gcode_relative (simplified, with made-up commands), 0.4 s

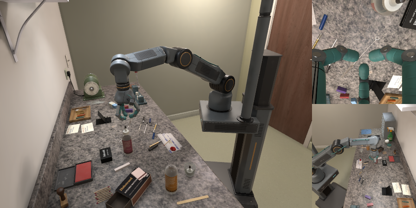R 567 414 138, 0 0 -100, 99 13 0, 19, tips 0 -18 132, 15 9 133, -15 9 132. Camera 301 1149 559, 15 -90 -42, -99 -14 -4

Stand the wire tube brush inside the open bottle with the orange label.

G91 G1 X26.7 Y-17.4 Z-62.4 A-0.2 B0.0 C-4.5 S18.7
